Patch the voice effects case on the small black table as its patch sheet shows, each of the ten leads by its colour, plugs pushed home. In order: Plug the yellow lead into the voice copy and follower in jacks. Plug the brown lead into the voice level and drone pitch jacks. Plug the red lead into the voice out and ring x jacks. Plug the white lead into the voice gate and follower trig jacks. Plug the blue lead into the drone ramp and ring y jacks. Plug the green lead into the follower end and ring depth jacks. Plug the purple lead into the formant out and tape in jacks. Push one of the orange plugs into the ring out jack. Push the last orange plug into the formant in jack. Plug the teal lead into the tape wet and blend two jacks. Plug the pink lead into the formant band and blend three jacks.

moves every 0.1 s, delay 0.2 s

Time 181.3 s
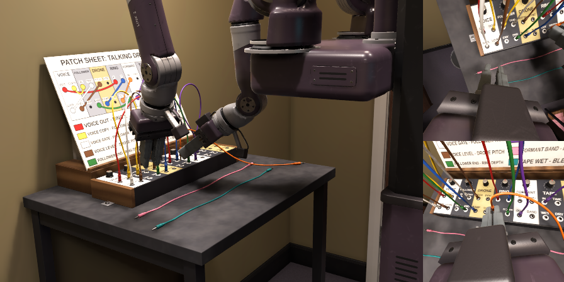C514 R480584558426561529537499593006e527480540 L463575512480591537588500547015e470454493

hold
hold
hold
hold
L501499501
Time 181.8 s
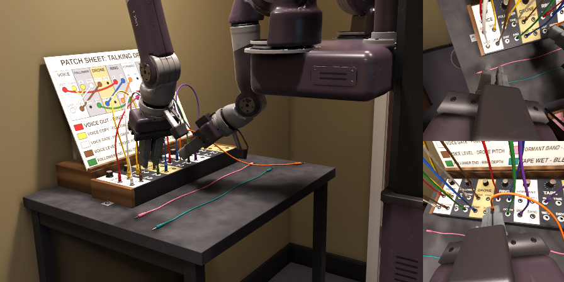C514 R480585558426561529537500593006e527480541 L462575512480591537588500547015e470454493

R502500502
L502499501
hold
hold
hold
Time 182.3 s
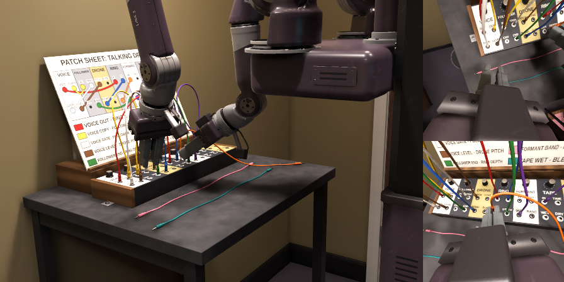C514 R480585558427561529537500593006e527480541 L463575513480591537588500547015e470454493

hold
hold
hold
hold
R501502501
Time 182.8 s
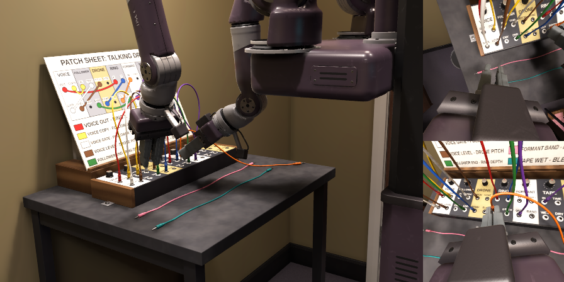C514 R480585558427561529537500593006e527480541 L463575513480591537588500547015e470454493

R501505502
R501506501
R501504500
R501501501
R501500502
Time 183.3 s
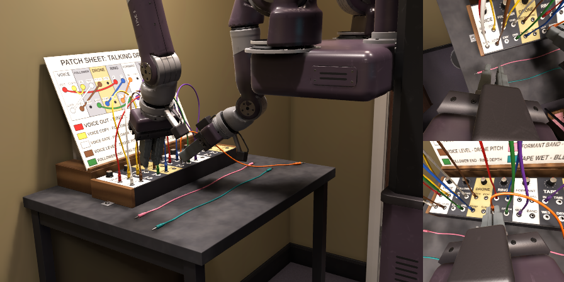C514 R480587559427561529537500593006e527483541 L463575513480591537588500547015e470454493

R499500501
R498499500
R499499499
R500499497
R501499497
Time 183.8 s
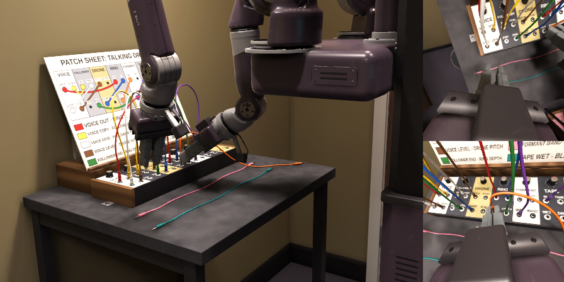C514 R480587559427561529537499593006e527483541 L463575513480591537588500547015e470454494

R503499498
R504499499
R504499501
R502499502
R500500503
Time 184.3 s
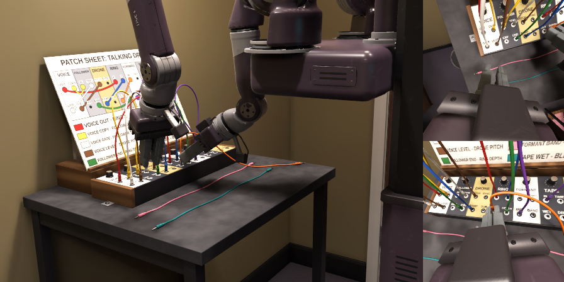C514 R480587559426561529537500593006e527483541 L463575513480591537588500547015e470454493

R500501501
R501502499
hold
hold
hold
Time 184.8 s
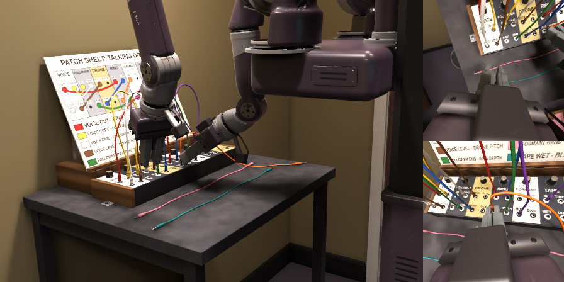C514 R480588559426561529537500593006e527484541 L463575513480591537588500547015e470454493

hold
R501501500499500496500
R502501500497500492500
R503500499495500488500
R504499499494500484500
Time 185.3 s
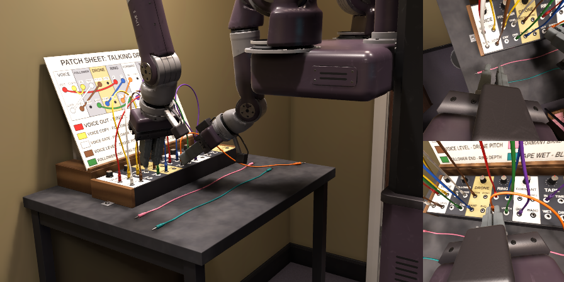C514 R480588559429564529537499593006e526481542 L463575513480591537588500547015e470454493

R504499499493500481500
R503499500493500481500
R503498500493500481500
R502497500493500483500
R502497500496500490500
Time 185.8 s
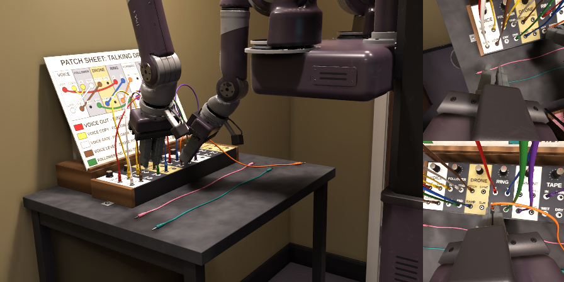C514 R481588558452586520537499593006e524470546 L463575513480591537588500547015e470454493

hold
R502498500500500500500
hold
hold
hold
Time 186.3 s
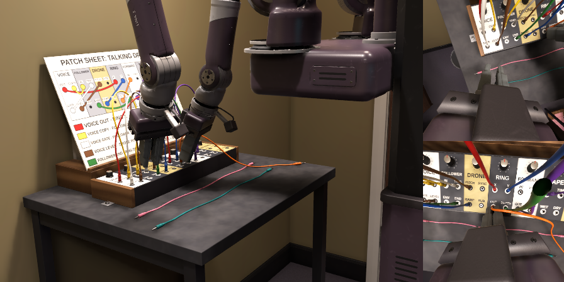C514 R481588558464592515536500593006e522468548 L463575513480591537588500547015e470454493

hold
hold
R501499500
hold
R501503499
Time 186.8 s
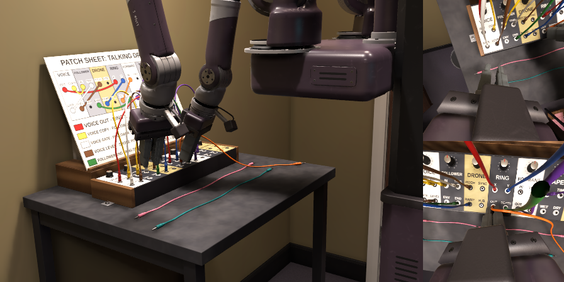C514 R481588558464592515537500593005e522468548 L463575513480591537588500547015e470454493

R502506499500500499500
R502508500499500498500
R503509500498500497500
R503510500499499499500
R504511499501499501500
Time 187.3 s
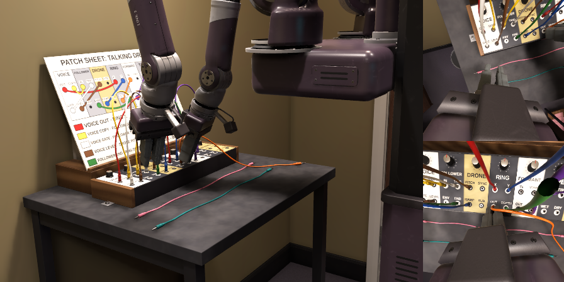C514 R481588558464592515537500593006e522469548 L463575513480591537588500547015e470454494

R503510499500500499500
R502504500499500497500
R502502500
R501499500
R501498500499500499500
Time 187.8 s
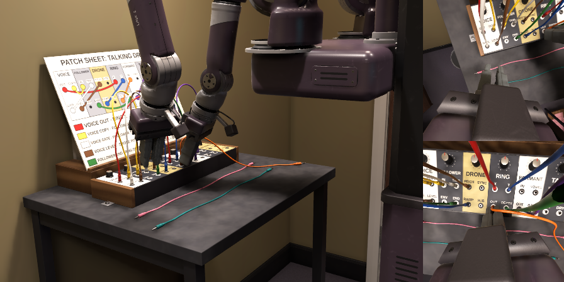C514 R481590558464592515536499593006e522470548 L463575513480591537588500547015e470454494

hold
hold
R501498500500500500510
R501498500500500500509
hold
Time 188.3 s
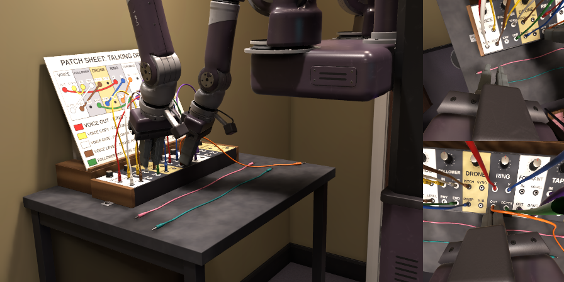C514 R481590558465593514536500593005e522469548 L463575513480591537588500547015e470454493

hold
R502500500
R504499499
R507496498
R515489495
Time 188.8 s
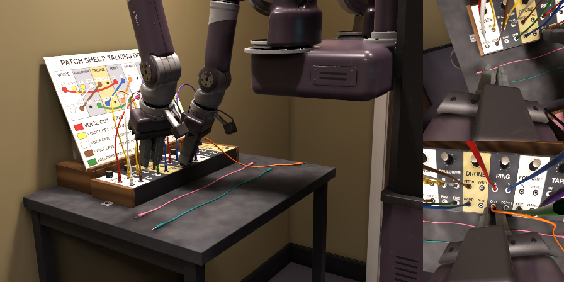C514 R481590558465593514536500593014e522469548 L463575513480591537588500547015e470454493

R523482492
R524480491
R520483493
R512490496
R504497499500500500500
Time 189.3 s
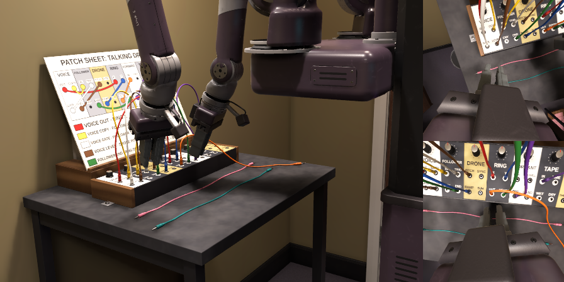C514 R490582554465592514536500593014e528460545 L463575513480591537588500547015e470454493

hold
hold
R506499501500499500525
R513498502500498499500
R524499503499496499500
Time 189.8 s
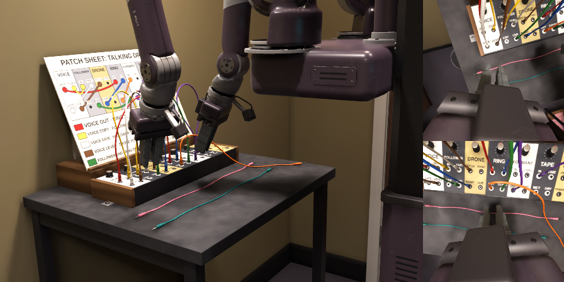C514 R492581554465592514536500593014e529459545 L462575513480591537588500547015e470454493

R534499505499494498500
R543499507499493498500
R548500508499492497500
R550500508499492497500
R548500508499492497500
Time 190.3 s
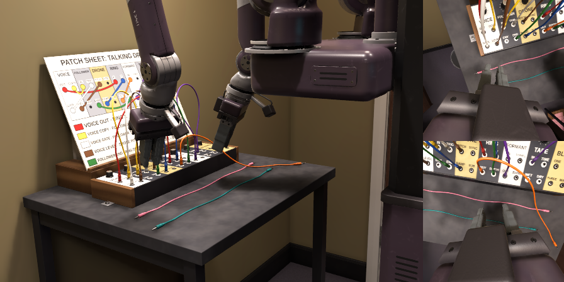C514 R509580556466594509526500596039e536456551 L463575513480591537588500547015e470454493

R542501509499492495500
R535501510498493492500
R526501512498495488500
R517502514498496485500
R511502515499496483500
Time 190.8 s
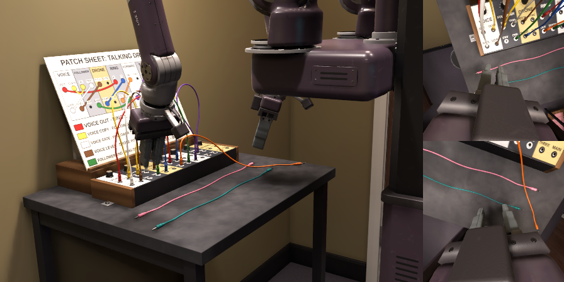C514 R532580560475597501512502599039e542455563 L463575513480591537588500547015e470454493

R509501515499496482500
R509501515499496482500
R508502516500497482500
R508502516501497482500
R508501517501496482500
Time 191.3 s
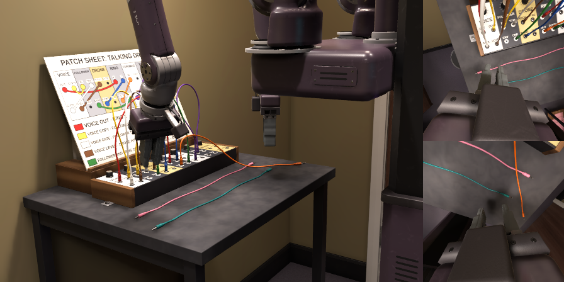C514 R538582568506600496505504600039e537455569 L463575513480591537588500547015e470454493

R509501517501496482500
R508502517502496483500
R511504517503495484500
R516508518503495484500
R522513519503496486500
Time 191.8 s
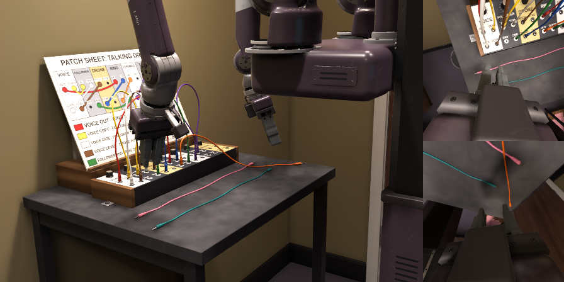C514 R543583578538593499498502600039e532462572 L463575513480591537588500547015e470454493

R528517518503496488500
R529518517502496490500
R527517515502496492500
R520512511502497495500
R512507506502498497500
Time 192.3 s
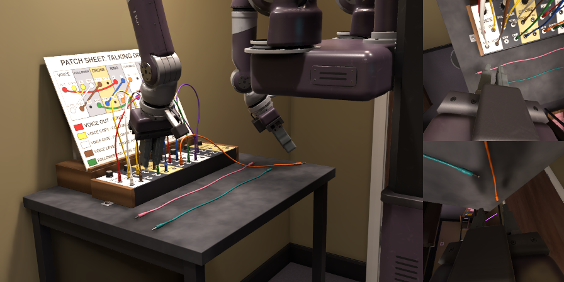C514 R557591587558581504491501600039e532477579 L463575513480591537588500547015e470454493

R506503502
hold
hold
hold
hold
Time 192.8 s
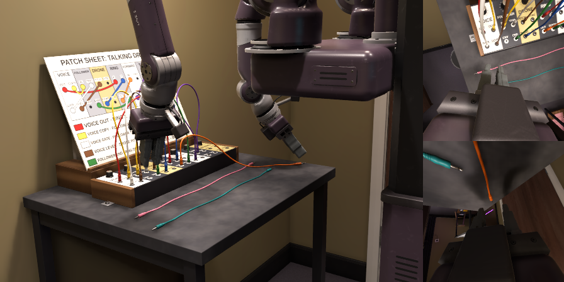C514 R561594589561579507488500599039e533480580 L463575513480591537588500547015e470454493

hold
R500506499500500500474
R500512498
R501514498
R500513499
R501509499
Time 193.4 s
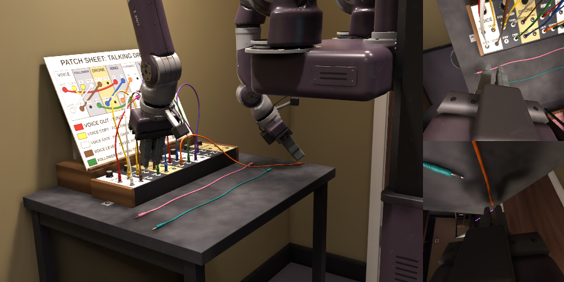C514 R561598589562578507488500599013e532484580 L463575513480591537588500547015e470454493

R501505499
hold
hold
hold
hold
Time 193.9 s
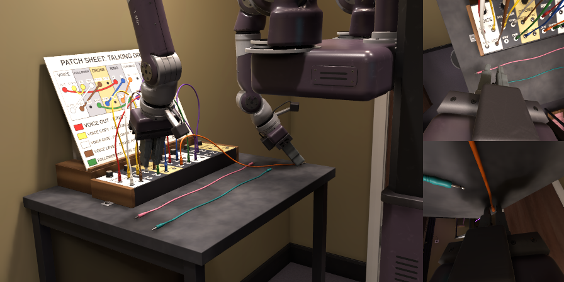C514 R561601589562578507488500599013e532486580 L463575513480591537588500547015e470454493

hold
R501502500500500501487
hold
hold
hold
hold
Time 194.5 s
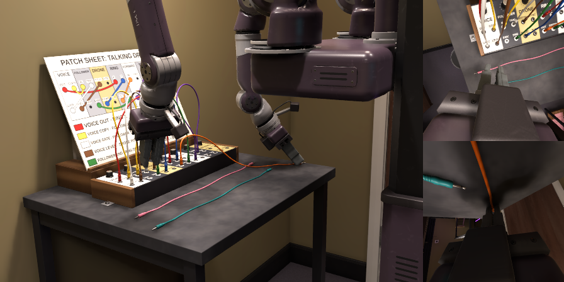C514 R561601589561579507488500599005e532486580 L463575513480591537588500547015e470454493

hold
R501499500500500502500
R501496500499500505500
R500489499498500509500
R499483497496500512500
R499481496495500514500
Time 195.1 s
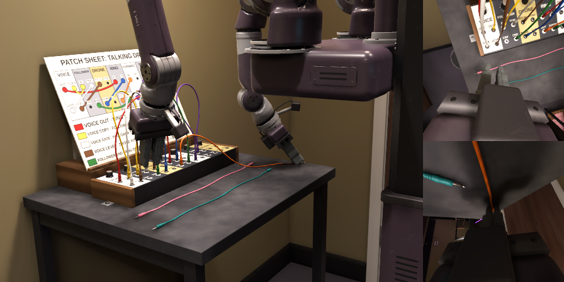C514 R561600589557582506488501599005e534481581 L463575513480591537588500547015e470454493

R498480496494499516500
R496481495492499517500
R495483495492498517500
R493485495492498516500
R491486494492498517500
